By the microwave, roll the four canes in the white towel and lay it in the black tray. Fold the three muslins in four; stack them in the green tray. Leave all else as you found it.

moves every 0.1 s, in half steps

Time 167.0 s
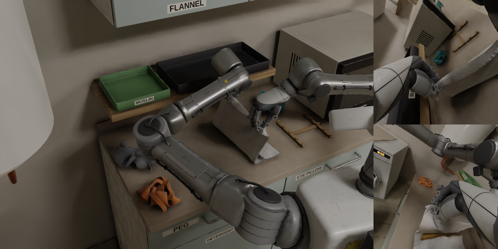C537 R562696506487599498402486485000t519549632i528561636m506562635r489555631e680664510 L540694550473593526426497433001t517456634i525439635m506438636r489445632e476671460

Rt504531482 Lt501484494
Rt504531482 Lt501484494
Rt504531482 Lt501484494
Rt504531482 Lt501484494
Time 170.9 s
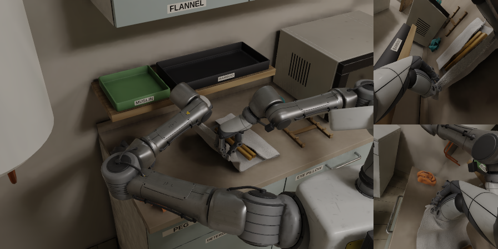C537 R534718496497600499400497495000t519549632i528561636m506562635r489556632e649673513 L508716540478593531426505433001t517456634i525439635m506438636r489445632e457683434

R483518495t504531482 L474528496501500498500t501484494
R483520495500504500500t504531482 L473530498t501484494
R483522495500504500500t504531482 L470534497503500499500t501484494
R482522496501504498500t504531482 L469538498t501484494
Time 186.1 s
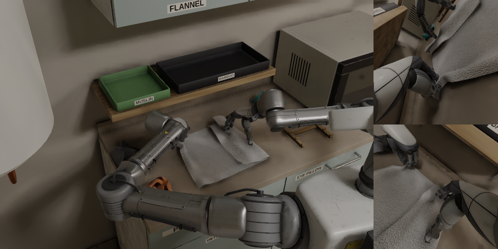C537 R549734542492600496435498576104t509490633i525612635m506613635r488613632e659689511 L489740540482593532426508434000t518454634i525438636m507438637r489447631e454692424

R491468482503484497500e492468506 Lt501484494
R491472482503484497500 Lt501484493
R491478482501484496500t500501500i500499500m500499500r500499500 Lt501484493
R488488479501482498500 Lt501484494
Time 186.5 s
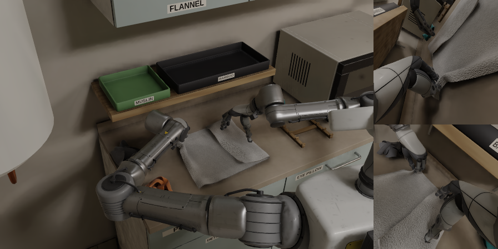C537 R546729538495600497427499568104t509490633i525612635m506613635r488613632e657684512 L489740540482593532426508434000t518455633i525438636m507438637r489447631e454692424

R485494476501480498500t500502501i500498501m500498501r500498500 Lt501484494
R482500471501478498500i500499501 Lt501484494
R479500468501476498500t500502501i500498501m500497500 Lt501484494
R476500465501476498500t500506501i500496501m500499500r500499500 Lt501484494
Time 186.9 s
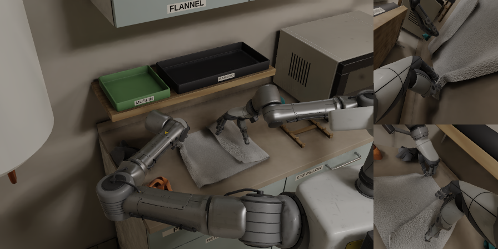C537 R542729532497600497416499555102t509492634i525610636m506610636r488611632e655682512 L489740540482593532426508434000t518454633i525438636m507438637r489447631e454692424

R474500464501474498500t500501500i500499500m500501500r500501500 Lt501484494
R472502462501474498500t500501500i500499500m500499500r500498500 Lt501484494
R469502459501472498500t499504501i500497501m500497500r500497500 Lt501484494
R470502457501472498500t499496499i500501500m500501500r501500500 Lt501484494
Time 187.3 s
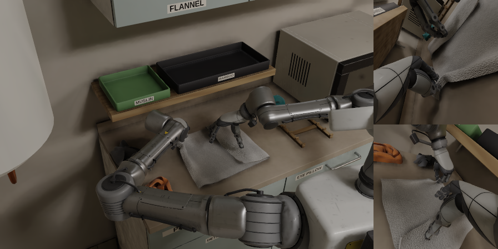C537 R536730526499600497408501540098t509495634i525608636m506609636r488609632e649681512 L489740540482593532426508434000t518454634i525438636m507438637r489447631e454692424

R468502454503472499500t500499499i500498499m500499499r500499500 Lt501484493
R468502454503472499500t500500499m500497500r500497500 Lt501484493
R468504454501472498500t500510502i500497501m500496500r500495500 Lt501484494
R468504456500472500500t500501500i500501500m500499500r500501500 Lt501484494
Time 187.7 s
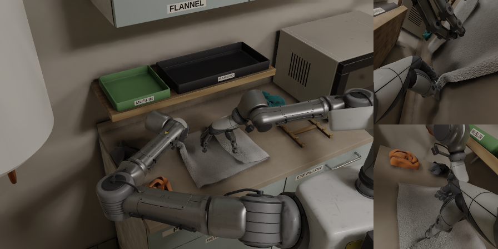C537 R529731515502600498402502518092t510498635i525606636m506606635r489606632e643680511 L489740540482593532426508434000t518455633i525438636m507438637r489447631e454692424

R468504456500474500500t500501500i500497500m500497500r500499500e464494495 Lt501484494
R469504459503474499500t500499499i500499499r500498500 Lt501484494
R469504459503476499500t500502499i500498499m500496500r500496500 Lt501484494
R470506461500476500500t500503500i500499500m500499500r500497500 Lt501484494
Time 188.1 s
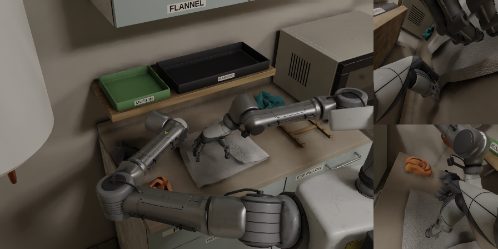C537 R522732507503600500400503500088t510499634i525603635m506603635r489604632e635679510 L489740540482593532426508434000t518454634i525438636m507438637r489447631e454692424

R474506464500478500500t500513501i500492501m500495500r500497500 Lt501484494
R477506467500480500500t500501500i500498500m500498500r500499500 Lt501484494
R480506471500482500500t500504500i500498500r500497500 Lt501484494
R483506474502484501500t499495499i500503499m501500500r500501500 Lt501484494
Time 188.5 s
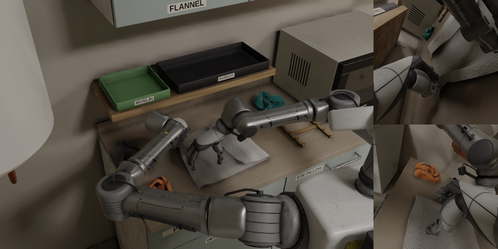C537 R516734500503600500401503485080t511504634i525600636m506601635r489602632e628680508 L489740540482593532426508434000t518454634i525438636m507438637r489447631e454692424

R486506479502486501500t500500499i500499500m500498500r500497500 Lt501484493
R488506484500490500500t500504500i500497500 Lt501484493
R492508487500492500500t500499500i500501500m500499500r500501500 Lt501484494
R496512492500494500500t500499500i500499500r500499500 Lt501484494
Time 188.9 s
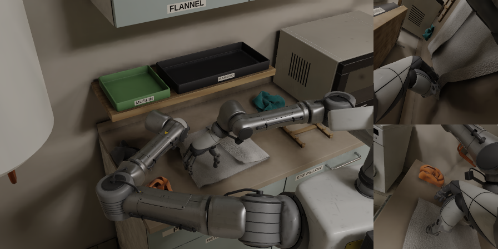C537 R514736498503600501402503478077t511505634i525598636m506599635r489600632e625681507 L489740540482593532426508434000t518455633i525438636m507438637r489447631e454692424

R497516495500496500500 Lt501484494
R499518496500496500500i500499500 Lt501484494
R499520496 Lt501484494
R501516496500498500500 Lt501484494
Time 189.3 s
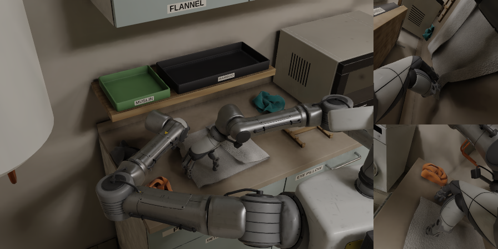C537 R513740497503600501403504475080t511503634i525599636m507599635r489599632e623683506 L489740540482593532426508434000t518454634i525438636m507438637r489447631e454692424

R501512496 Lt501484494
Lt501484494
Lt501484494
Lt501484493
Lt501484493
R503498499 Lt501484494
R503500499 Lt501484494
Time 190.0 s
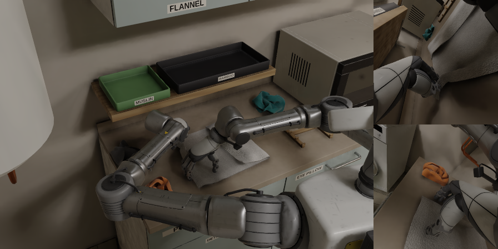C537 R513742497503600501403504475080t511503634i525599636m507599635r489599632e623684506 L489740540482593532426508434000t518455633i525438636m507438637r489447631e454692424

R503504499501498503500 Lt501484494
R501508498 Lt501484494
R501508498 Lt501484494
R501506496 Lt501484494
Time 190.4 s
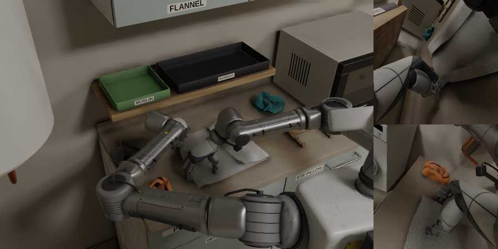C537 R513743497502600501403503474080t511503634i525599636m507599635r489599632e623686506 L489740540482593532426508434000t518454634i525438636m507438637r489447631e454692424

R503504497t500502500i500499500m500498500r500498500 Lt501484494
R505504497t500505500m500499500r500496500 Lt501484494
R507502498t501514500i500493500m500496500r500495500 Lt501484494
R509502499t502528499i499485500m500491500r500496500 Lt501484494
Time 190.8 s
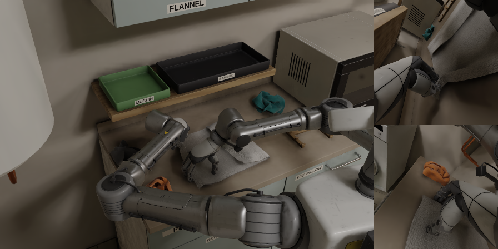C537 R513743497502600502403502474072t512508634i525595636m506597635r489595632e624686506 L489740540482593532426508434000t518454634i525438636m507438637r489447631e454692424

R508502501t502530497i499484499m500489499r500496500 Lt501484493
R508504501t502534493i499480498m500486499r500494500 Lt501484493
R506504500t501521495i500486498m500487499r500491500 Lt501484494
R507502498t499507499i500492499m500490500r500489500 Lt501484494
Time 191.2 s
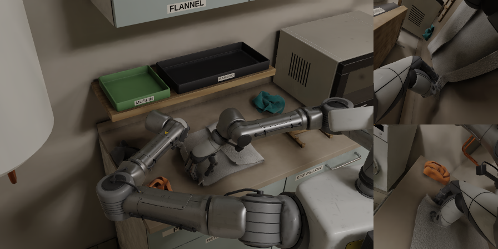C537 R514744497502600501403503474024t517539630i524577634m506581634r489587632e624686506 L489740540482593532426508434000t518455633i525438636m507438637r489447631e454692424

Rt498498501 Lt501484494
R508500501t497491503i500502501m500501501r500497500 Lt501484494
R510500501t497487503i501503501m500502501r500499500 Lt501484494
R510502501t497481503i501508501m500506501r500503500 Lt501484494
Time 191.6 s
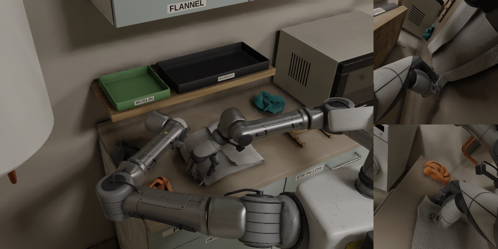C537 R515743497502600501403502474030t516533632i524577635m506580635r489582632e625686507 L489740540482593532426508434000t518454634i525438636m507438637r489447631e454692424

R508502501t498487502i501503501m500501501r500499500 Lt501484494
R508502501t498486501i501506500m500502500r500502500 Lt501484494
R509504499t498491501i500501500m500499500r500498500 Lt501484494
R509504499t499492501r500499500 Lt501484493
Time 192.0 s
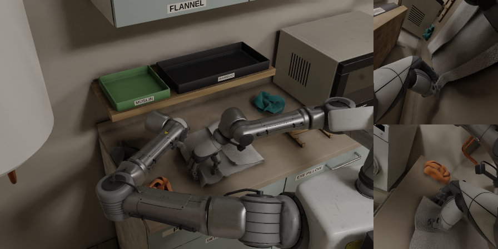C537 R516743498502600502403503474046t514520634i525583635m506582635r489583632e626686507 L489740540482593532426508434000t518454634i525438636m507438637r489447631e454692424

R511502499t500500501i500497500m500497500r500497500 Lt501484493
Rt500508499r500495500 Lt501484494
R510504501t502523495i499489498m500494498 Lt501484494
Rt504536489i498481496m500490497r500496500e502498501 Lt501484494
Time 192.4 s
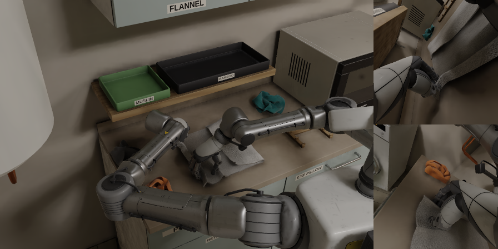C537 R517743498503600502403503474037t514525633i525578635m506579635r489578632e627686507 L489740540482593532426508434000t518454633i525438636m507438637r489447631e454692424

R506502500t504538485i498479494m500488496r500496500 Lt501484494
R506500500t502526489i499483495m500490497r500495500 Lt501484494
R509500499t500516494m500492499r500494500 Lt501484494
R509498499t500513495i499486496r500495500 Lt501484494
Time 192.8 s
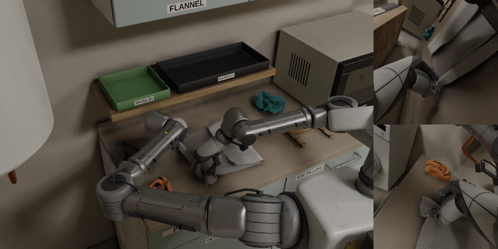C537 R518744498502600501403503474007t519547628i524570633m507570633r489572632e628685508 L489740540482593532426508434000t518454634i525438636m507438637r489447631e454692424

R509498499t500515495i499485496m500492499r500495500 Lt501484494
Rt500514494r500495500 Lt501484494
R506500500t500516494i499485496m499492498 Lt501484493
R508500501t500515494r500496499 Lt501484493
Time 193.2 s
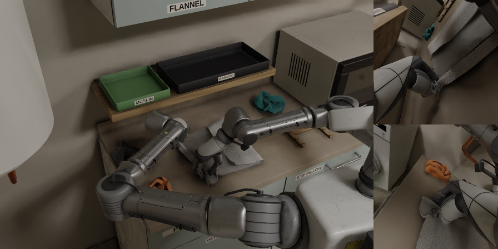C537 R519744498502600501403503474006t518546629i525568634m507568634r489567632e629685508 L489740540482593532426508434000t518454634i525438636m507438637r489447631e454692424

Rt501520491i498482494m499490497 Lt501484494
R509502499t502522489i497481493m500489496r500496499 Lt501484494
R509502499t502524488i497479492m500488496 Lt501484494
R509502499t502525487 Lt501483493i498514495
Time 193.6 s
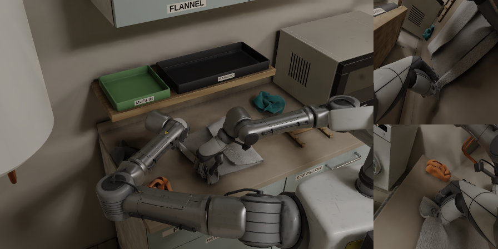C537 R520743499502600501403502474005t518546630i524568635m506567635r489566632e630685508 L489740540482593532426508434000t518455633i525438636m507438637r489447631e454692424

R508502501t502525487i498479492 Lt502479491i497516494m499511495
R508502501t502526487i498479492m500488495r500497500 Lt503475488i497518492m499512494
R509502499t502526487 Lt503472486i496520492m499513494
R509502499t503526486i498478492r500496499 Lt504468483i496522490m499514493
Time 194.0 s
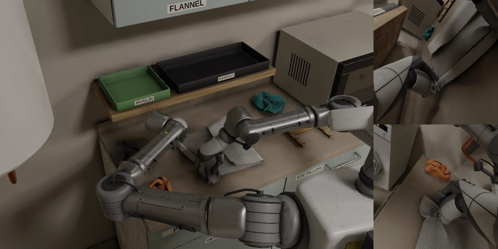C537 R521743499502600501403502474005t518547630i524567635m507567635r489566633e631685508 L489740540482593532426508434000t518454633i523438636m506438637r489447631e454692424

R509502499t503527486 Lt505465480i496524488m499516492
Rt503527486m499487495 Lt505464480i496525488
Rt503527486r500496499 Lt505464480i493523489
Rt503527486i496477491r500495499 Lt505464480
Rt503528486 Lt505464480
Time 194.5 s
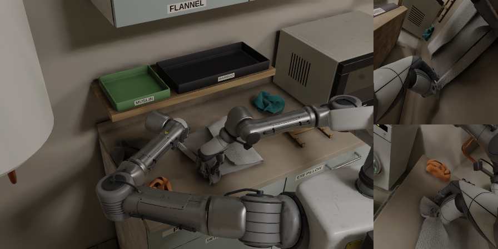C537 R521743499502600501403502474004t518546631i525567635m507566635r489565633e632685509 L489740540482593532426509434000t518454633i525439636m506438637r489447631e454692424

Rt503528485m499487494 Lt505464480
Rt503529485m499487494r500491496 Lt505464480i496525488
Rt503529485i499477491 Lt505464480
Rt503529485r500492497 Lt505464480
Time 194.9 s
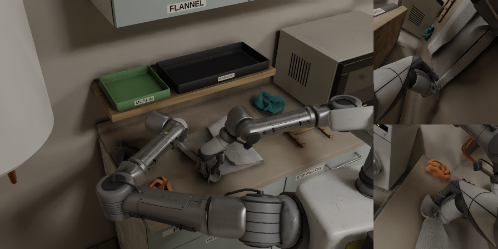C537 R521743499502600501403502474004t518546631i524566635m506566636r489563632e632685509 L489740540482593532426508434000t518454633i524439636m506438637r489447631e454692424

Rt503529484m500487494 Lt505464480
Rt503529484 Lt505464480
Rt503529484m499486494 Lt505464480
Rt503529485 Lt505464480
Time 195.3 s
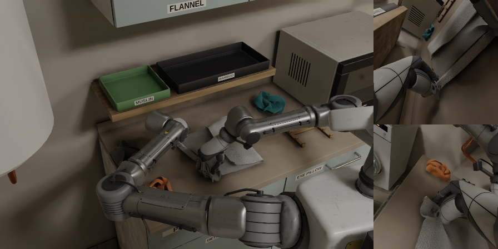C537 R521743499502600501403503474003t518546631i527565635m507566636r489563632e632685509 L489740540482593532426508434000t518454633i524439636m506438637r489447631e454692424

Rt503529485 Lt505464480
R505498497t503530485 L502494501t505464480
R505492497t503530485 L504488501t505464480
R506482496498502499500t503530484 L508478501t505464480
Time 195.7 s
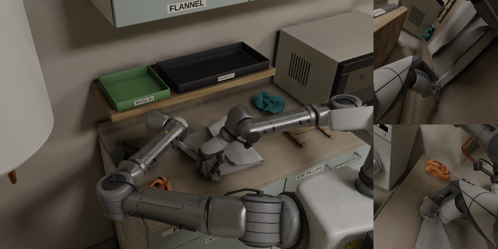C537 R521742499503600501403503474003t518546631i527565635m506566636r489563632e632685509 L489739540482593532426508434000t518454633i524439636m506438637r489447631e454692424

R508472496497502501500t503530484 L511472499499498502500t505464480
R509466497499502504500t503530483i495477490 L513468500t505464480
R509466499499502504500t503530484 L515468500t505464480
R509468499499504504500t503530484 L517468499501500503500t505464480
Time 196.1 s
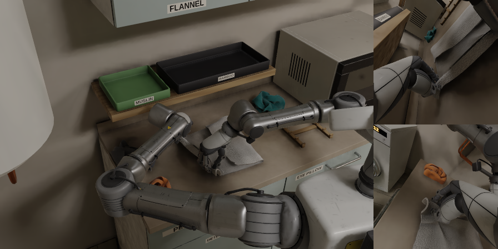C537 R522736499501600500403501475003t518546632i530563635m506566636r489563632e634682510 L492733540481593531426508433000t518454633i524439636m506438637r489447631e454689426

R511470497t503530484i492479491 L519470500t505464480
R514472494499502502500t504531483m500484493r500493497 L523470499499500502500t504466481i497524489
R519472493499502504500t504531483 L528470498499500502500t503473487i498519492m500513494
R521472494499504504500t504531483i494478490 L530470497t502481492i499515494m500510495
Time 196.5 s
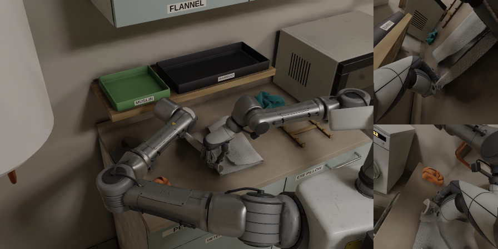C537 R525731499499600499403499477003t518546632i527564635m507566636r489561631e637680511 L496728540480593531426507433000t518454633i524439636m506438637r489447631e455687427

R521472494499504504500t504531483 L530470497501498503500t502478491i498516494m500511495
R523472495499502504500t504531483 L530470497t503474488i497519492m499513494r500501500
R523474493499502504500t504531483 L530472497499500502500t502480492i497515494m499511495
R525474493499502504500t504531483 L530472497t502483493i497513495m499510495
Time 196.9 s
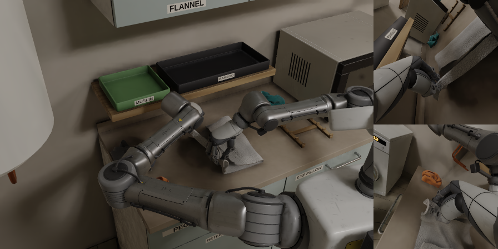C537 R529725498496600499402496479003t518546632i528564635m508566637r489561631e643678512 L502722540479593531426506433000t518455634i527439636m507438637r489447631e455686430

R525474493499502504500t504531483 L532470498499500502500t502483493
R527472496t504531483 L532472498499500504500t502483493
R527472494499502502500t504531483e528486503 L534472498t502483493
R529474495501502503500t504531483e528482503 L534472498497500501500t502483493
